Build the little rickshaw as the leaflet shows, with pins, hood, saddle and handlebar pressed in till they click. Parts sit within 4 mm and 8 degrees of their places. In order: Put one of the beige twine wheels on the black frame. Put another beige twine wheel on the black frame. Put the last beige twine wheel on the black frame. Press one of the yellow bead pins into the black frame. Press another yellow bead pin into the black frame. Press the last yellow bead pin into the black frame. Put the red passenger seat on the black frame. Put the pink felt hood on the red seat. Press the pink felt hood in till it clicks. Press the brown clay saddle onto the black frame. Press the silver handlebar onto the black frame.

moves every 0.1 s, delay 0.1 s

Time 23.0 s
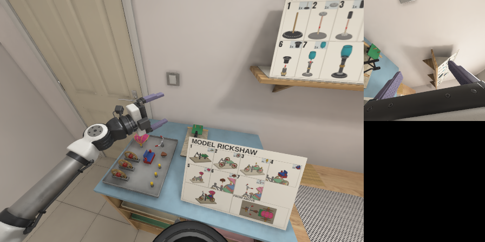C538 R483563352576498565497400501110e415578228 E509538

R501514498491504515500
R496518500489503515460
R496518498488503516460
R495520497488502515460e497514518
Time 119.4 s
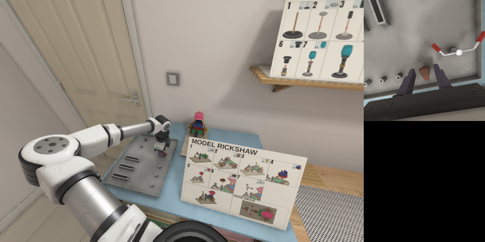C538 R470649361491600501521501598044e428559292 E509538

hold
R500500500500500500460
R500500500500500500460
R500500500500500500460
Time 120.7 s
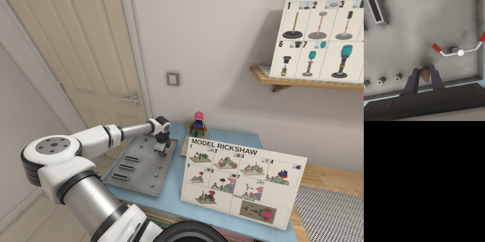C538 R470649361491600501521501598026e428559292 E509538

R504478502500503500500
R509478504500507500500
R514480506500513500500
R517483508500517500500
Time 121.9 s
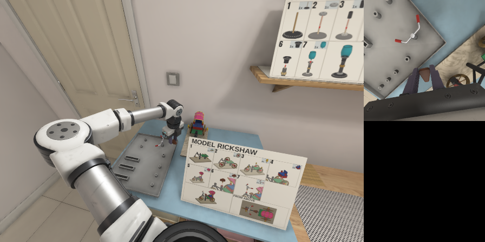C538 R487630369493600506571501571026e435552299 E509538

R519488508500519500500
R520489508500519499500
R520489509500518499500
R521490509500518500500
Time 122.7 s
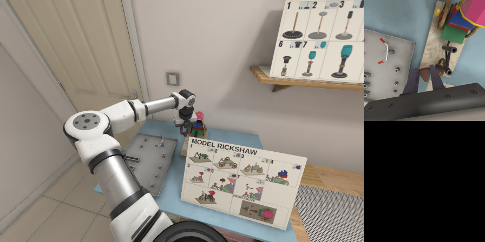C538 R504620377498600508597500523026e443553308 E509538

R522492509501518500500
R522494510500518500500
R522497510500519500500
R522499510500518500500
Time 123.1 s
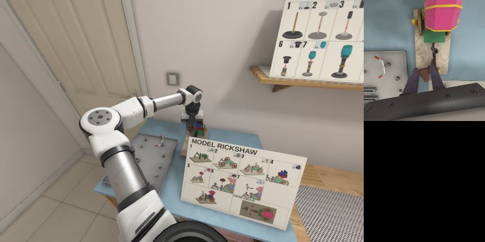C538 R513617381501600509600500497026e449554313 E509538

R517504507500513500500
R511508504500507500500
R505508502500503500500
hold
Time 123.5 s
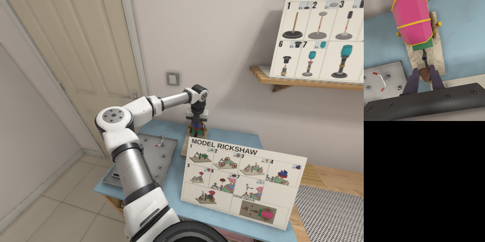C538 R520618384502600509597500478026e453556318 E509538

hold
hold
hold
R501500506
R503502511501500499500
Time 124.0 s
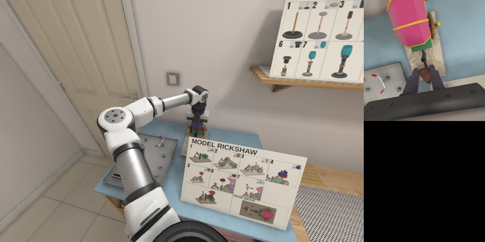C538 R520619384502600508597500477026e454557318 E509538

R504506513
R503508513
R502509509501499500500
R501509503
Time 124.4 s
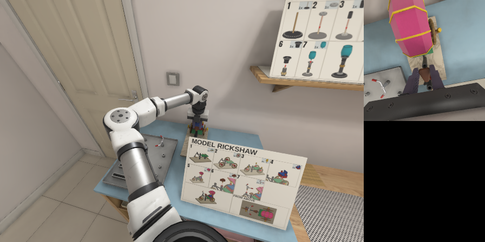C538 R522621389503600509597499477026e457559320 E509538

R500509500
R499510500
R500512500
R500512500
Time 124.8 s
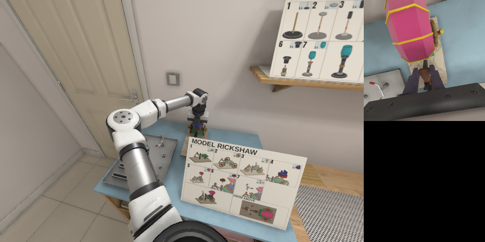C538 R522625390503599510597499478026e457560321 E509538

R500511500
R500512500
R500513500
R500511501
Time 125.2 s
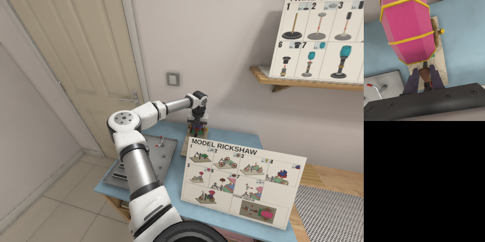C538 R522628391503599511597499478026e457562322 E509538

R499505501
R500499500
R500497500
hold
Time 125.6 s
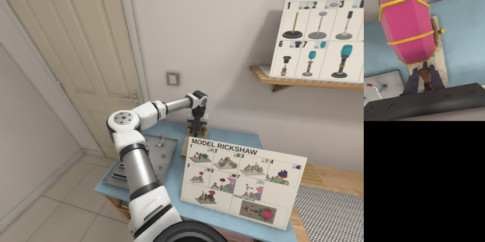C538 R522627390503599510597499478026e456561321 E509538

hold
R500497501500500500510
hold
hold
hold
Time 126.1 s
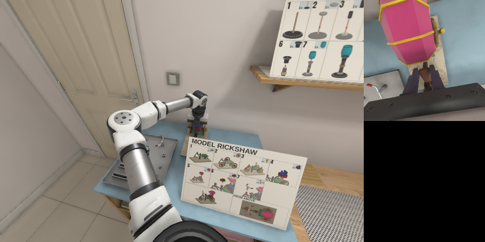C538 R522627390503599510597499478033e457561321 E509538

hold
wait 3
R499493499
R498486498500500500494
R493483496e493495494
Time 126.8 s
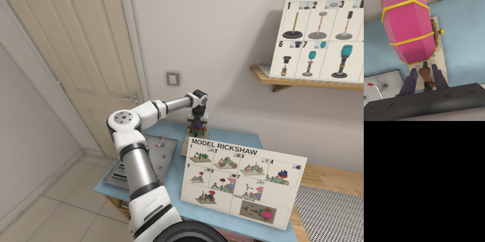C538 R522626390503599510597499478036e457561321 E509538

R486486494502500499500
R472494490507500498500
R459501487511500498500
R451508485513500497500
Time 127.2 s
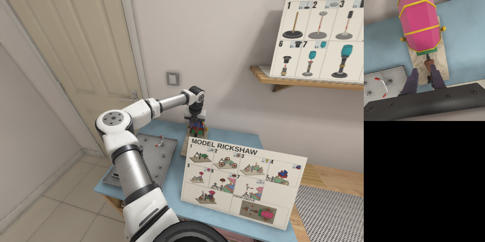C538 R516620387504599514597499477030e450558316 E509538

R450511485514500497500
R450513485515499497500
R450513486515499497500
R450515486515500496500
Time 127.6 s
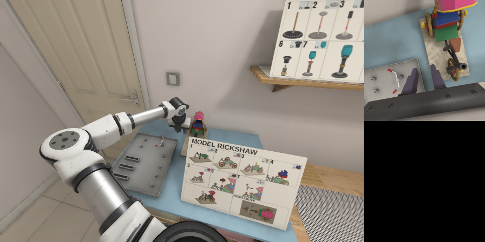C538 R495624381508594534598500478030e430561296 E509538

R450516487514500497500
R452518488514500497500
R456518491513500497500
R468517495509499498500
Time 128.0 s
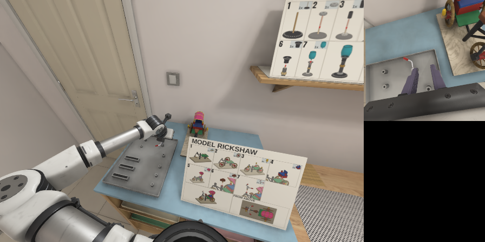C538 R475631375512584553598500478030e417570271 E509538

R481513499505499499500
R492508501
R497503501500500500500
hold
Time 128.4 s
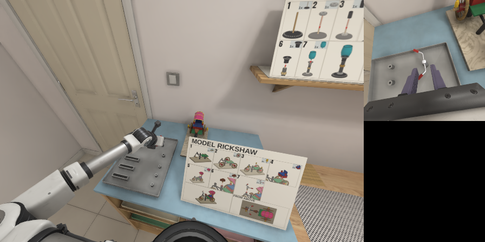C538 R466636374513578561598500479030e414577261 E509538

hold
R501506504
R503512509
R505520515499501500500
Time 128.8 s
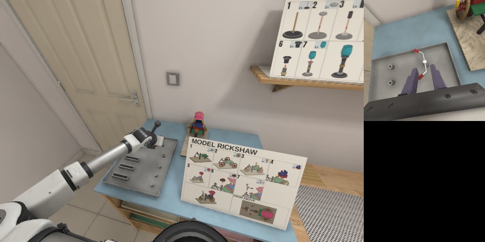C538 R466637375513578561598500479030e414578262 E509538

R505523518
R504520515
R503514510
R501507505
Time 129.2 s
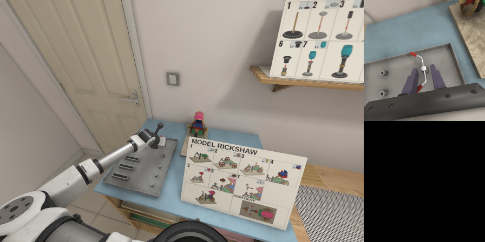C538 R468645381514579560598500478030e416583269 E509538

hold
hold
R500499499500500499470
hold
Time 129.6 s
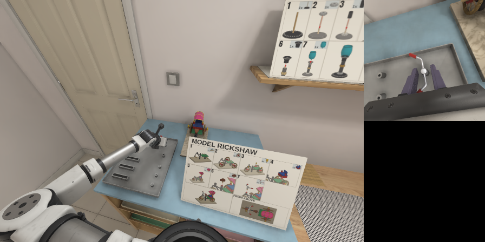C538 R468647383514579560598500478030e416584271 E509538

R500500500
hold
hold
hold
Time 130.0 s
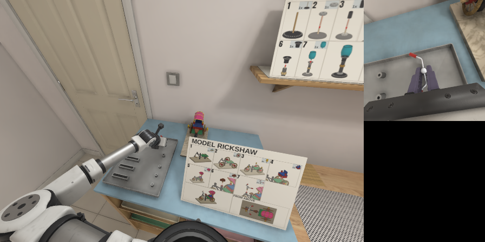C538 R468647382514579560598499478012e416584270 E509538

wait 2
R500492500
R501484500500501500500
R506478500500505500500
R512477499500509500500
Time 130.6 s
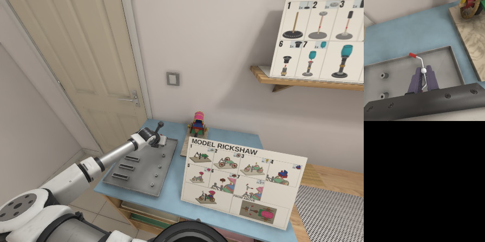C538 R468643382515579560597499477012e416583270 E509538

R517479499500514500500
R520482498500518500500
R521485498500520500500
R521486498500520500500
